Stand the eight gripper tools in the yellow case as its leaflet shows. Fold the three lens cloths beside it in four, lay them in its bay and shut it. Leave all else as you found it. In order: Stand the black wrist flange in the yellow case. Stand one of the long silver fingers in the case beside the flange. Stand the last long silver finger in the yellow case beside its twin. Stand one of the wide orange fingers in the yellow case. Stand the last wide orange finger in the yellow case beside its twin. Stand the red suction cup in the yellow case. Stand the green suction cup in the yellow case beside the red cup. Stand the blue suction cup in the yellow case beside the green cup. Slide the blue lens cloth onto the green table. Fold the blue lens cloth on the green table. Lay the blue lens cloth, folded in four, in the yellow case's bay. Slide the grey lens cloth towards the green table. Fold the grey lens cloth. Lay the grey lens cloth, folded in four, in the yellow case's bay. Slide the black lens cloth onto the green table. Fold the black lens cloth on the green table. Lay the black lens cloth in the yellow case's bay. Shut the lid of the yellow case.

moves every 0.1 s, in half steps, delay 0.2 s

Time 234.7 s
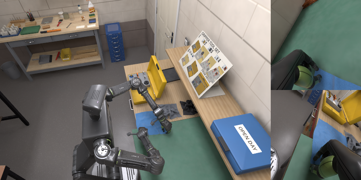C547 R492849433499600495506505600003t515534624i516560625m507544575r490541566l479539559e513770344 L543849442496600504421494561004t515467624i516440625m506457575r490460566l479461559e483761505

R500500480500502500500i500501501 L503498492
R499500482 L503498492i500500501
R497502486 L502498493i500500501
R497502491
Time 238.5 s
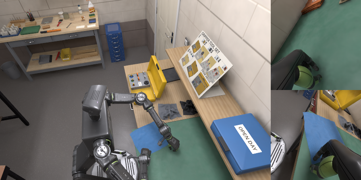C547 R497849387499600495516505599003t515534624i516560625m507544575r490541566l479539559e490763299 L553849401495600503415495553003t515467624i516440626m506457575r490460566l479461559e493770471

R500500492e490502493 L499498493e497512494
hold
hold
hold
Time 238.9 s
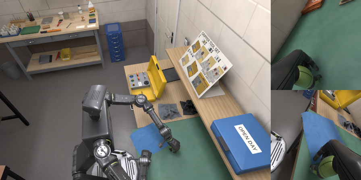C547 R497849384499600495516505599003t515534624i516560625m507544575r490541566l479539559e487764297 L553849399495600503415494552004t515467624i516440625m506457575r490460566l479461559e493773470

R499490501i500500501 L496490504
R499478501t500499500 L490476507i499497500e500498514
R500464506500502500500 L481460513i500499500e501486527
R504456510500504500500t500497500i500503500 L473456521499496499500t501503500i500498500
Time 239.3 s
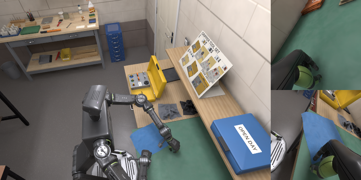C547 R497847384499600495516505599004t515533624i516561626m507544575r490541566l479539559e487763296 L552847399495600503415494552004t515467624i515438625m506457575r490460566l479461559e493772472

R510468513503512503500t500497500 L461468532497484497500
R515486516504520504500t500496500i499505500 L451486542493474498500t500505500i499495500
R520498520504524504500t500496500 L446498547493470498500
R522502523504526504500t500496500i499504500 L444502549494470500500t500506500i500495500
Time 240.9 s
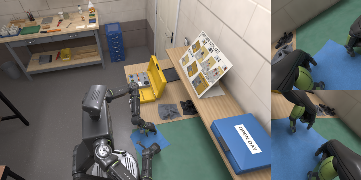C547 R515843401489599513574500567033t514513624i515580626m507544575r490541566l479539559e494774305 L509843436506598484404501473035t515488624i515419625m506457575r490460566l479461559e474780513

R518500519506522503500t500495500i500505500 L449504542494472500500e470518524
R514502514504520501500t500496500i500504500 L457502536496476499500t500503500i500497500
R511502511503514503500 L469502525497484500500
R507500507501508501500 L481500515499490501500
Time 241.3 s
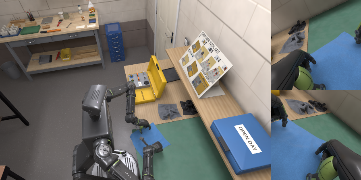C547 R520844405489598518584500554042t515508625i515586626m507544575r490541566l479539559e496778309 L499844446511598481411501454042t515493624i515414625m506457575r490460566l479461559e467784518

L490500507
hold
hold
hold
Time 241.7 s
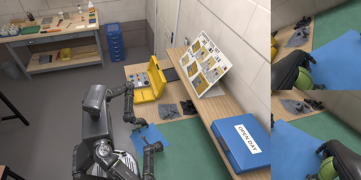C547 R521844406489597519586500551044t515506625i515587626m507544575r490541566l479539559e496779310 L496844448511598481414500450044t515493624i515413625m506457575r490460566l479461559e465785520

hold
L499498501
L500498503
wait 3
R499500501 L497500500
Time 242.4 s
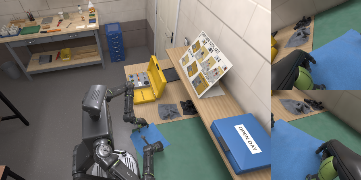C547 R521844406489597519586500551044t515506625i515587626m507544575r490541566l479539559e496779310 L496844448511598481414500450044t515493624i515413625m506457575r490460566l479461559e465785520

R499502501 L496502499500500497500
R497504500501500499500 L493506498
R497506500 L492508497
R497508500 L490510496501500499500
R497510500501500499500 L490512496
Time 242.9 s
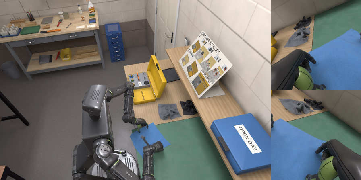C547 R521845406489597520586499551044t515506625i515587626m507544575r490541566l479539559e496779310 L496846447512597481414501450044t515493624i515413625m506457575r490460566l479461559e465786519

R499510499 L492510497
R500508500500500497500 L493508496501500499500
R499506501 L494506497
hold
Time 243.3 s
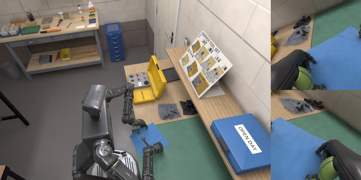C547 R521848406490597520586498551044t515506625i515587626m507544575r490541566l479539559e495781310 L494848447513598482414502450044t515493624i515413625m506457575r490460566l479461559e465789518

R497500500 L497500500
hold
hold
Rt500504500i500499500m500500499r500500499
Rt500508500i500495500m500500497r500500497l500500498
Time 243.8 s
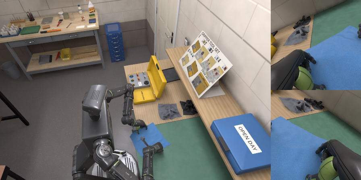C547 R521849406490597520586498551044t515507625i515587626m507544575r490541566l479539559e495782310 L494849446513598482414502450044t515493624i515413625m506457575r490460566l479461559e465789518

Rt500509500i500493500
Rm500500497r500500497l501500497e503494500
R500496500t500504499i500497499m500500497r500500497
Rt500503499i500497499m500500497r500500497l500501498
Rt500490500i500507500m500500504r500499503l500499502
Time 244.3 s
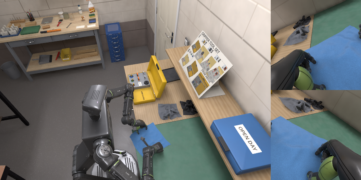C547 R521848406491597520586498551031t515516624i515580626m507544571r490541563l479539556e496781310 L494849446513598482414502450044t515493624i515413625m506457575r490460566l479461559e465789518

Rr500499503
hold
Rr500500502l500500502
hold
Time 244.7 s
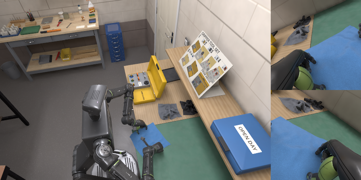C547 R521848406490597520586498551042t515508624i515586626m507544574r490539564l479538558e496781310 L494849446513598482414502450044t515493624i515413625m506457575r490460566l479461559e465789518

R499500501r500501501 L499500501
R499502501 L499502501
hold
hold
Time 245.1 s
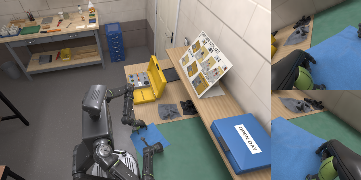C547 R521849406490597520586498551044t515506624i515587626m507544574r490540566l479539559e496781310 L494849446513598482414502450044t515494624i515413625m506457575r490460566l479461559e465789518

Rt500502500i500499500 Lt500499500
Rt500506500i500496500m500500499 Lt500494500i500505500m500500499
Rt500511500i500490500m500500497r500500497l500501498 Lt501489500i501510500m501500497r500500497l500500498
Rt501516499i501486499l501500497 Lt501484499i501515499l501500497
Rm500500497r500500497l501501497 Lt499500500i499500500m500500501r500500501l500500501
R499498501501500499500t500509499i501493499m500500497r500500497l501501497 Li499493500r500500502l500500502
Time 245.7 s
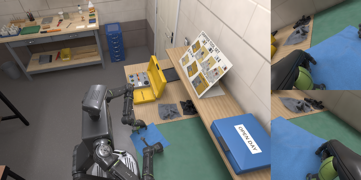C547 R521849406490597520586498551033t515513624i515579626m507544572r490540564l479539558e496781310 L494849446512598482414502450034t516488624i516421625m506457573r490460564l479461558e465789518

R497498500t499489501i499511501m500500503r500500502l500500503 L497500500t499509500r500500502
Ri499512501r499501503 Lt499507500
Rr499501503 Lt499506500
Rt500493500r500500502
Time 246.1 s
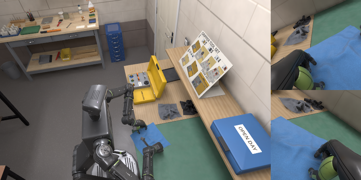C547 R521849406491597521586497551028t516518624i515578626m507544572r491540563l479539557e495781310 L494849447513598482414502450037t515489624i515417625m506457574r490460566l479461560e465789518

Rt500495500
Rt499495500 L499498501
Lt499501500
R497498500
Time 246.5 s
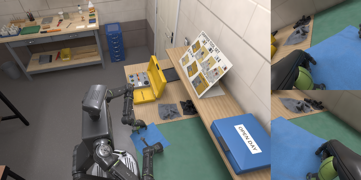C547 R521849406491597521586497551039t515510625i515583626m507544574r490540566l479539560e495781310 L494849447513598482414502450040t515492624i515417625m506457574r490460566l479461560e465789518

Rt499499500 Lt500497500
hold
Rt500501499 Lt500497500
Lt500497500
Rt500502500
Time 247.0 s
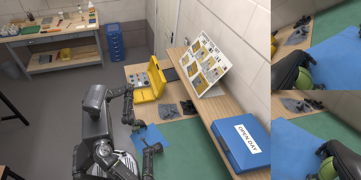C547 R521849406491597521586497551041t515507625i515583626m507544574r490540566l479539560e495781310 L494849447513598482414502450040t515491624i515417625m506457574r490460566l479461560e465789518

hold
hold
Rt500502500
Ri500499500 L499500499t500498500i500502500
R500500503499500501500t500507500i500494500m500500499r500500499l500500499 L499500499499500501500t500499500i500501500
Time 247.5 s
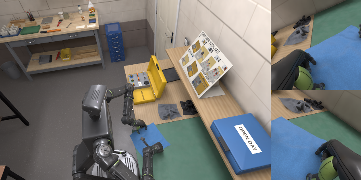C547 R521849406491597521586497551039t515510624i515583626m507544574r490540566l479539560e495781310 L494849447513598482414502450038t515489624i515417625m506457574r490460566l479461560e465789518

R500502503497500506500t501512499i501488499m500500497r500500497l500500497 L497502500t501499500
Rt501515499i501486498 L499502501497500500500
Rm500500497r500500497l501500497
Rt499491501i499511501m500500503r500500502l500500502 Lt501500501
Rt499489501i499512501r500500502l500500502 Lt500499500i500501500
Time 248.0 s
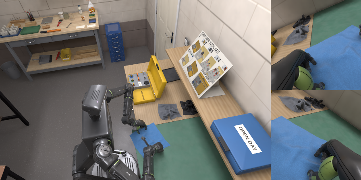C547 R521849406488597519586500551019t516523624i516570624m507544571r490540563l479539557e496781311 L494849446512597480413500450036t515488624i515418625m506457574r490460566l479461560e464789519

Rt499488501i499510501 Lt501494500i501506500m500500499r500500499l500500499
Rt500494500i500505500r500500502l500500501 Lt501489499i501511499m500500497r500500497l500500497
Rt500495500l500500501 Lt501484498i501515498l501500497
Rt500499500i499500500 Lt499500500i499500500m500500501r500500501l501500501
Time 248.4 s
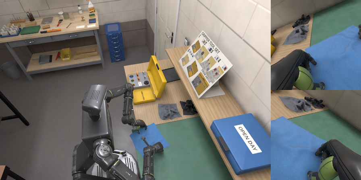C547 R521849406488597520586500551033t515513625i515580625m507544574r490540565l479539558e496781311 L494849446512597480413500450032t515486624i515422625m506457574r490460565l478461559e464789519

Rt500507500i500495500 Lt499507501i499493501l500500502
Rt500514499i501490499m500500497r500500497l500500498 Lt499511501
Rt501518497i502485498l501500497 Lt499509501r500500501l500500501
Rm500500497r500500497 Lt499507500
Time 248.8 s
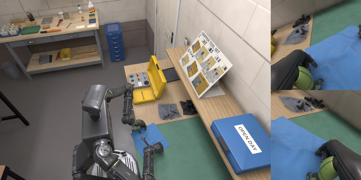C547 R521849406488597520586500551032t515514625i515579625m507544574r490540566l478539559e496781311 L494849446512597480413500450026t515481624i515424625m506457573r490460565l479461559e464789519

Rt499491501i499508501m500500502r500500502l500500502
Rt499487502l500500502 Lt499504500
hold
Rt499494500i499506500l500500501
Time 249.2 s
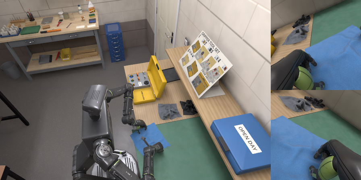C547 R521849406488597520586500551020t515523624i516572625m507544573r491540564l479539558e496781311 L494849446512597480413500450032t515487624i515422625m506457574r490460566l479461560e464789519

Rt500496500 Lt499501501
R499498501 L499498501
Lt499500500
Rt500500501
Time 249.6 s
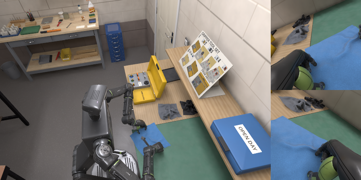C547 R521849406488597520586500551032t515514624i515580625m507544574r490540566l479539559e496781311 L494849446512597480413500450033t515487625i515422625m506457574r490460566l479461560e464789519

Rt500501500i500500501 Lt499499500
Rt500502500 Lt499498500
Ri500498500
R499500499 L499500499t499497500
Ri501498500 L497502500
R499502499t500503500i501497500 Lt501497500i501503500
Rt500508499i501491499m500500498r500500498l500500499 Lt501492499i501507499m500500499r500500499l500500499
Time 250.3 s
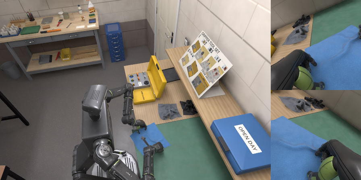C547 R521849406488597520586500551031t515515624i515579625m507544574r490540566l479539559e496781311 L494849446512597480413500450032t514486625i515422625m506457574r490460566l479461560e464789519

Rt501514498i501486498m500500497r500500497l501500497 Lt501487498i501512498m500500497r500500497l501500497
Rt501515498i501487498m500500497 Lt501485498i501513498m500500497
R499500501t500512498i500491498m500500497r500500497l501501497 Lt501488498i501511498m500500497r500500497l501499497
Rt500505500i500496500m500500497r500500497 Lt500496500i500504500m500500497r500500497
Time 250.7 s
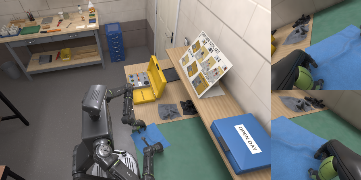C547 R521849406488597519586500551013t516527623i516566624m507544571r491540563l479539557e496781311 L494849447512597480414500450015t516475623i516434624m506457571r490460563l479461557e464789519

Rt499500501i499500501m500500497l500500498 Lt499503501i499497502m500500497r500500497l500500498
Rt499498501m500500497r499500497l500500498 Lt499503501i499497502m500500497l500500498
Rr499501498l500501498 Lt499501501i499500501m500499499r499499499l500499499
Rm499500500r499501500l500501500
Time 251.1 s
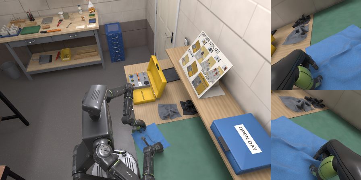C547 R521849406488597520586500551007t516531623i516563624m507544567r490540560l479540554e496781311 L494849447512597480414501450010t516471623i516435625m506457567r490460560l479460554e464789519

Ri500501501m500500502r500501502l500500502 Lm500500502r500499501l500500501
Rt500498501i500502501m500500503r500500503 Lm500500503r500500502l500501502
Lm500500502l500500502
R497496500t499498501i499503501m500500502r500500502l500500502 L499498501t499501500i500499500m500500502r500500502l500500502
R497494500t499497501i499503501m500499503r500500502 L499494501t499502500i500498500m500501503r500500502l501501502
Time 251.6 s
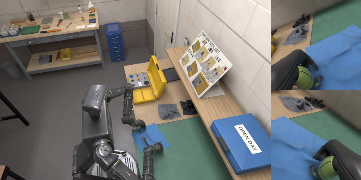C547 R521849406488597520586500551009t516530624i516563625m507544569r490541562l478540555e496781311 L494849446512597480413500450010t516471624i515436625m506456569r490459562l478460556e464789519

R500490500t500497500i500503500m500500505r500499503l500500502 L500490500i499497500m500500505r500501503l501501503
R500488500t500494500i500505500m500499503r500499503l500500502 L500488500t500507500i500493500m500500502r500500502
R501488501t500494500i500506500m500500502r500500502 L504488501m500499502r500500502
R504490504t500495500 L507488504t500506500i500494500l500500501
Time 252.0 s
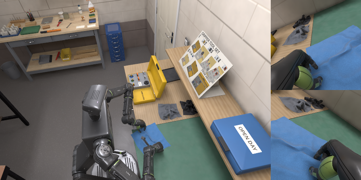C547 R521848406488597520586500551015t515526624i515568625m507543573r490540565l478540558e496780310 L494848447512597481414501450015t515474624i515432625m506457573r490460565l479461559e464788519

R506492506t500492500i500508500l501499501 L511492506t500507500i500492500
R508494506499500501500t500495500i500504500 L511494506499500501500
R507494504t500491500i500509500 L511494506t500509500i500492500
R504494504t500496500i500504500 L510494504t500506500i500495500
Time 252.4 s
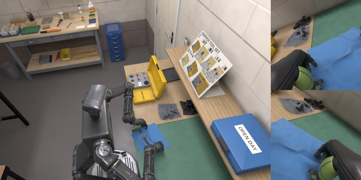C547 R522846407488597519586501551027t515518624i515576626m507543574r490540566l479539559e497779311 L496846448511597480414500450028t515483624i515423625m506456574r490460566l479461560e464787520

R503496503t500493500i500506500 L507496504t500506500i500495500
R501496501i500504500 L503498503
hold
R499498501
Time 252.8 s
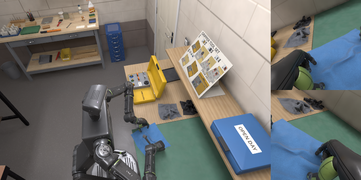C547 R524846407488597519586501551038t515510624i515583626m507543574r490540566l479539560e498779312 L498846449511597480414500450039t515490624i515416625m506456574r490460566l479461560e464786521

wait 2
L499500501
R497502500 L499502501
R497504500 L499504499
R497506500 L499506499
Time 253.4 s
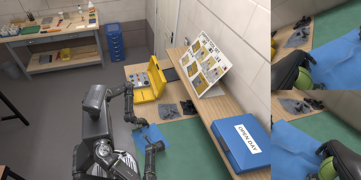C547 R524846408488597519586501551039t515509624i515584626m507543574r490540566l479539560e498779312 L498846449511597480414500450039t515491624i515416625m506456574r490460566l479461560e463786521

R499508499 L499508501
R499508499 L499508501
R497508500 L499508501
R497506500 L500506500
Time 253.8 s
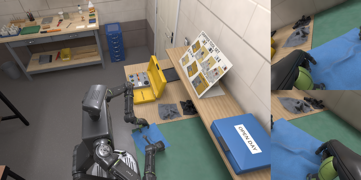C547 R524848407488597519586501551039t515509624i515584626m507543574r490540566l479539560e498780312 L498848449511597480414500450039t515491624i515416625m506456574r490460566l479461560e463787521

R497504500 L499504499
L497502500e506494497
R497502500 Le506494497
Lt500501501
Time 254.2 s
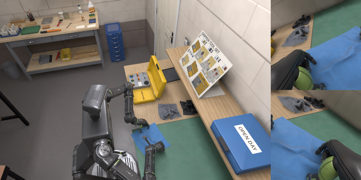C547 R523849407488597519586501551039t515509624i515584626m507543574r490540566l479539560e497781312 L498849449512597480414500450039t515490624i515416625m506456574r490460566l479461560e463787520

hold
hold
R500502500t501501500 L500502500t499500500i500501500
R501502501t501507500i500495500 L501502501t500494500i500507500m500500499r500500499l500500499
